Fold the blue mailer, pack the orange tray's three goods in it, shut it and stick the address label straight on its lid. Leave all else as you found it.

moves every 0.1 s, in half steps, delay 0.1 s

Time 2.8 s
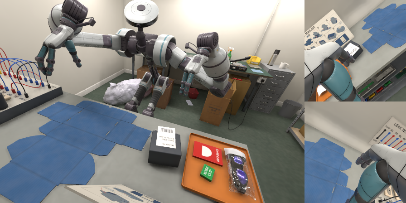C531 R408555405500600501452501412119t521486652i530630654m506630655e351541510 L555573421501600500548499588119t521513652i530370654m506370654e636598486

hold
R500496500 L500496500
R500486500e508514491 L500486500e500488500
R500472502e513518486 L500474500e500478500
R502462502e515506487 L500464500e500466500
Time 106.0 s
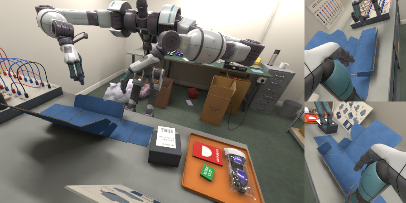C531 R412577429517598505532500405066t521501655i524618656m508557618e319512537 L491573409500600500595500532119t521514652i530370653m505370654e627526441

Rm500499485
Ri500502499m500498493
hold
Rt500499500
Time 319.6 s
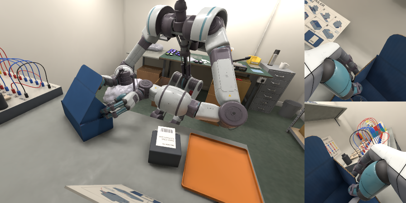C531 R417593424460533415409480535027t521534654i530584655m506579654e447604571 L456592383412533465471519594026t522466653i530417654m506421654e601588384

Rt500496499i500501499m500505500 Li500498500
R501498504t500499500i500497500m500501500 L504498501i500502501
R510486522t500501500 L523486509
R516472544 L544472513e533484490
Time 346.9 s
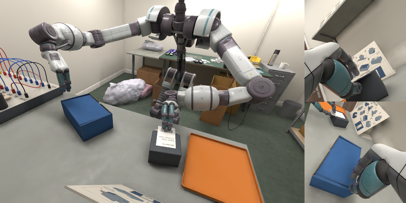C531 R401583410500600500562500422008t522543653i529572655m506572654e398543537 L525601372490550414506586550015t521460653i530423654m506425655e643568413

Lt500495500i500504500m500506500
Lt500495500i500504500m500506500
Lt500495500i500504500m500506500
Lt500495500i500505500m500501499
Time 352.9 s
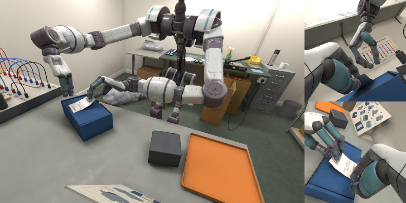C531 R408586402500600500562500422008t522543653i529572655m506572654e401545529 L432589407437550440536587534000t521450653i530434654m505433655e585575408

R538516465 L500500500
R537516467e512504472
R532518472
R524520480
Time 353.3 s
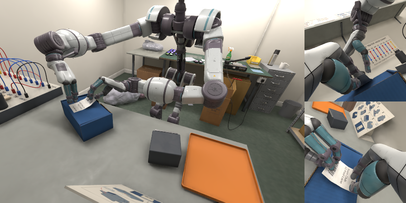C531 R416590395500600500562500422008t522543653i529572655m506572654e404547523 L432590407437550440536587534000t521450653i530434654m505433655e585575408

R516526491
R508526500
R502522502
R500518502
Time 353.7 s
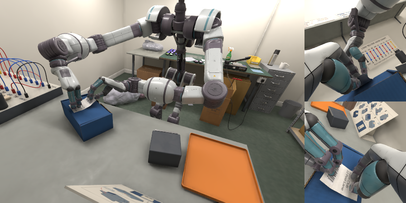C531 R419594393500600500562500422008t522543653i529572655m506572654e405549522 L433590407437550440536587534000t521450653i530434654m505433655e585575408

R500524500
R498530500
Rm500501500
R498530502t499501500i501501499 Lm501504498
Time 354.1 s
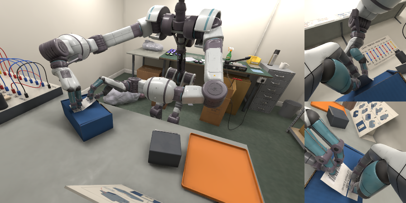C531 R419595393500600500562500422008t522543653i529571655m506572654e405550522 L433589407437550440536587534000t521450653i530434654m505433655e585575408

hold
hold
Lt500494499i500504499m500503499
Rt500503500i499498500m500499500 Lt500498500i500501500m500501500
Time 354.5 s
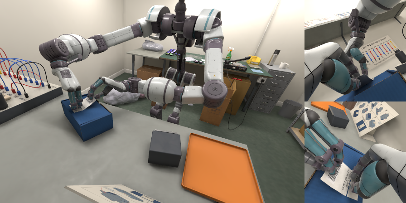C531 R419595393500600500562500422008t522544653i530572654m506573654e405550522 L433590407437550440536587534000t521450653i530434654m506433655e585575408

Rt500507498i499495499m500498499 Lt500501500i500499500m500499500
Rm500497499
Lt500501499m500499499
Rt500504499m500499500 Li500498500m500498500
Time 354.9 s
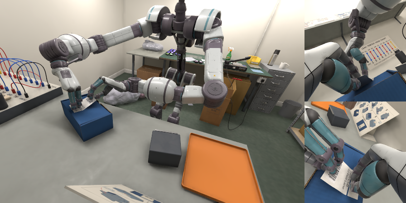C531 R419595393499600500562501422003t522546652i529568653m506571653e405549522 L433590408437550440536587534000t521452653i530433654m506432655e585575408

Rt500502500i500501501 Lt501503500i500496500m500496500
Rm500501501 Lt501506500i500493500m500493500
Lt501508500i500495501
Rt499501500i500502500 Lt501507500i500496501
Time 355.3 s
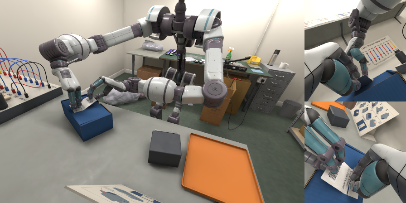C531 R419595393499600500562501422001t522547652i529567653m506570653e405549522 L433589407437550440536587534006t521456653i530429654m506428654e585575408

Rt499500500
Ri500503501m500502501 L504502503t501502500
Rt499499501 L507502506t501500500
L510500510
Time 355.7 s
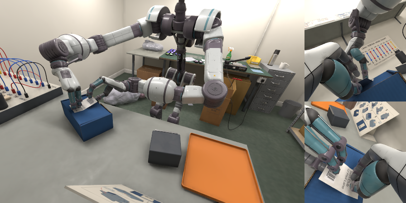C531 R419595393499600500562501422003t522546652i529569654m506570653e405549522 L433589407437550440536587534017t521463653i530425655m506425654e585575408

L513498515t500498500
L517498518t500497499
L518498520t500497499e513500498
L523496525t500496499e515498497
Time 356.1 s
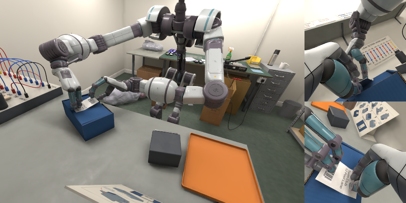C531 R419595393500600500562500422002t525547652i529569654m506570654e405550522 L435590409437550440536587534017t522462654i530425655m506425654e587576409

Rt496497501i500503501 L525494528
L518496522
L508498510
hold
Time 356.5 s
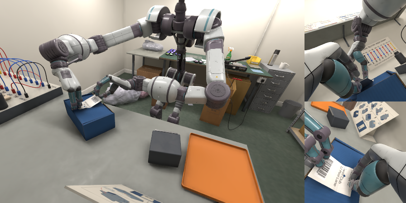C531 R420595393500600500562500422000t525550652i529569654m506571654e405550522 L440588415437550440536587534014t522459653i530425655m506425654e590576409

Lt499500500
hold
hold
L495504495
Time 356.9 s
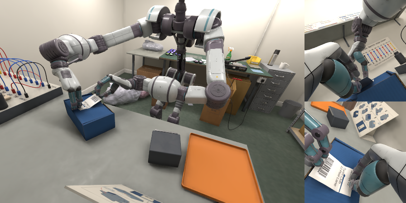C531 R420595393500600500562499422000t525550652i529569654m506571654e405550522 L440588414437550440536587534013t521459653i530425655m506425654e590576408

Rt496495501 L493506494
L495506495
hold
hold
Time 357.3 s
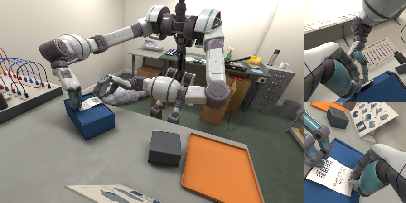C531 R420595393500600500562499422000t525549652i529569654m506571654e405550522 L440589414437550440536587534013t521459653i530425655m506425654e590577409

L495502495
L491500492
L490498490
L492498490
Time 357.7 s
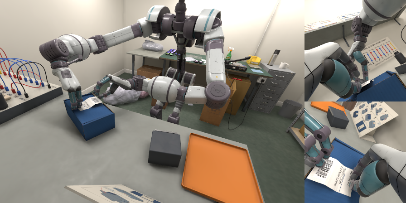C531 R420595393501600499562499422000t525549652i529568654m506571654e405550522 L439588414437550440536587534013t521459653i530425655m506425654e589576408

hold
hold
L496502497
hold
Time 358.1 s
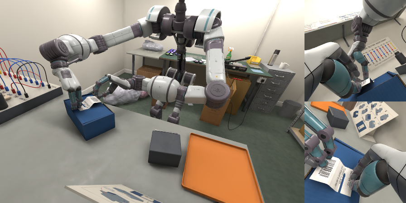C531 R420595393501600499562499422000t525549652i529568654m506571654e405550522 L438588413437550440536587534013t521459653i530425655m506425654e589576408

hold
R496522501
R496514501
R494504499
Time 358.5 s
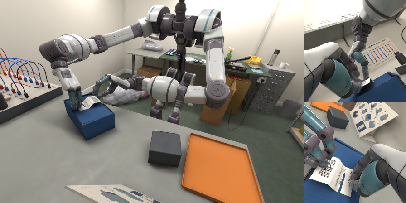C531 R420595393500600500562499422000t525549652i529569654m506571654e405550522 L438588413437550440536587534013t521459653i530425655m506425654e589576408

R494494499
R495484497
R496476497t500498501m500501500
R498482498
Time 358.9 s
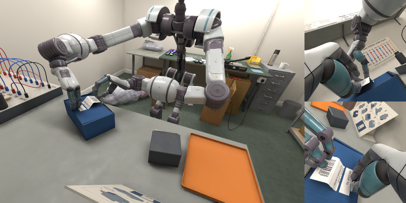C531 R419594393500600500562500422006t521545653i529572655m506571654e405549522 L438588412437550440536587534013t521459653i530425655m506425654e589576408

Rt500499500
hold
R498502500
hold
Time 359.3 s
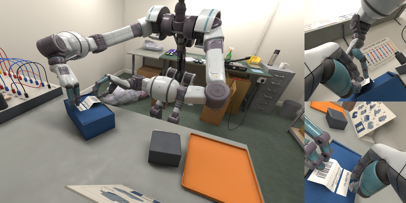C531 R418591392500600500562500422008t522544653i529572655m506572654e405548521 L438588412437550440536587534013t521459653i530425655m506425654e589576408

hold
R498500500 L496504497507500493500
R495498497 L493508494515500487500e492484490
R493496496 L489508492516500483500e489478485
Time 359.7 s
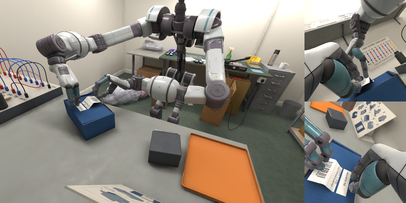C531 R418591392500600500562500422008t521544653i529572655m506572654e405548521 L438588412439554442539584537013t521459653i530425655m506425654e588574407

R493498496e496490497 L491510492516500481500e488480487
R493498496 L491510492518500481500e488480487
R491496496 L493506493518500483500
R493496496 L493506493518500483500
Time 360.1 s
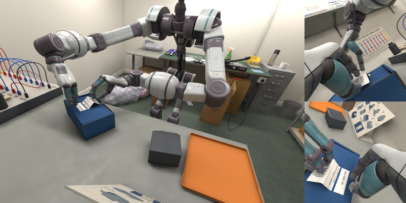C531 R416590391500600500562500422008t521544653i529572655m506572654e404546520 L436591411446566448548575546013t521459653i530425655m506425654e586571405

R495498497 L493506493516500483500
R496498497 L495508495513500484500t500501501
L496512497511500488500
L495516495510500492500t500502501
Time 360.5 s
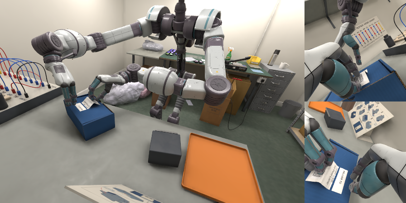C531 R415589391500600500562500422008t521544653i529572655m506572654e405546519 L435592410454578457556563553012t521458653i530425655m506425654e584567403

L495518493507500493500
L497516493t501506501
Lt501508502
Lt501509502
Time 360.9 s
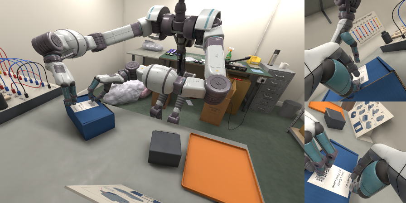C531 R415589391500600500562500422008t521544653i529572655m506572654e405546519 L435593410458582461559558556008t521454652i530425655m506425654e583566403

Lt500511503
Lt500512503
Lt500513503
Lt500514503
Lt500514503
R496504497 Lt500515503
Lt500516503
Lt500517503
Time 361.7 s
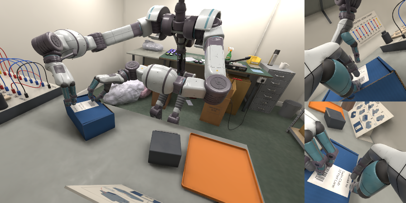C531 R415589391500600500562500422008t521544653i529572655m506572654e405546519 L435593410458582461559558556010t522455652i530425655m506425654e583566403

Lt500517504
Lt500518504
Lt500518504
R502508500 L498518498500500498500t500519503
R511516504500502500500
R516524509 Lt500520503
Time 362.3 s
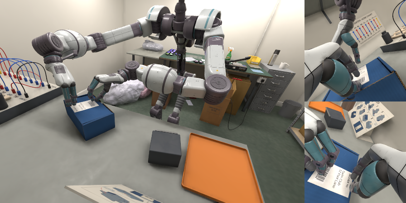C531 R416590391500600500562500422008t521544653i529572655m506572654e405546519 L435592410458582461559558556011t522456653i530425655m506425654e582566403

R516526509
R511526506 Lt499521503
R506524501
R500522500 Lt499522503
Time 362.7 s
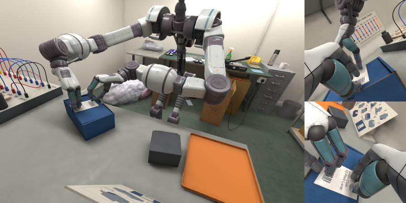C531 R419595393500600500561500421008t521544653i529572655m506572654e405549522 L435592409458582461559558556011t522457653i530425655m506425654e582566403

R500528500
R500532498 L500514500t499522503e498498500
L502502502e499494496
R498532500i501501500 L505492503t499522503e501492494
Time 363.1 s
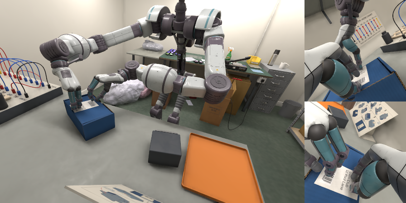C531 R419595393500600500561500421008t521543653i529571655m506572654e405549522 L435591410458582461559558556017t521462654i530425655m506425654e582565402

R498532500 L511484504e506492493
Rt501500501 L518472510t499514502e512488492
Rt500500501i500501500 L527466516t499508501e516488493
Ri500501500 L524472511t500492499e513490495
